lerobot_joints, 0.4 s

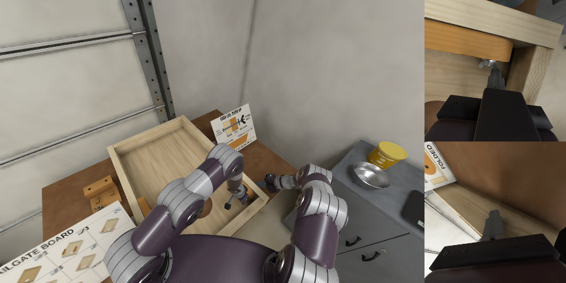R joints 25 77 26 53 -117 -58 -39, 508 -213 62, 20 74 -64, -52 -47 -71, 0. L joints -38 67 7 94 -56 -9 49, 405 -122 75, 14 -27 -95, -73 -68 9, 0. Torso joints 810. Base. Camera 23 4 926, 68 7 -73, 9 -100 0
{"right_j1.pos": 25.0, "right_j2.pos": 77.1, "right_j3.pos": 25.9, "right_j4.pos": 52.9, "right_j5.pos": -117.0, "right_j6.pos": -58.0, "right_j7.pos": -39.2, "right_grip.pos": 0, "left_j1.pos": -38.5, "left_j2.pos": 66.9, "left_j3.pos": 6.8, "left_j4.pos": 94.5, "left_j5.pos": -56.3, "left_j6.pos": -8.7, "left_j7.pos": 49.4, "left_grip.pos": 0, "t1.pos": 810.1, "forward.pos": 0.0, "left.pos": 0.0, "turn_left.pos": 0.0}

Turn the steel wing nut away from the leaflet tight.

{"right_j1.pos": 24.9, "right_j2.pos": 77.1, "right_j3.pos": 26.0, "right_j4.pos": 53.0, "right_j5.pos": -117.0, "right_j6.pos": -58.1, "right_j7.pos": -39.2, "right_grip.pos": 0, "left_j1.pos": -38.9, "left_j2.pos": 66.7, "left_j3.pos": 7.9, "left_j4.pos": 93.9, "left_j5.pos": -54.4, "left_j6.pos": -9.0, "left_j7.pos": 47.8, "left_grip.pos": 0, "t1.pos": 810.2, "forward.pos": 0.0, "left.pos": 0.0, "turn_left.pos": 0.0}
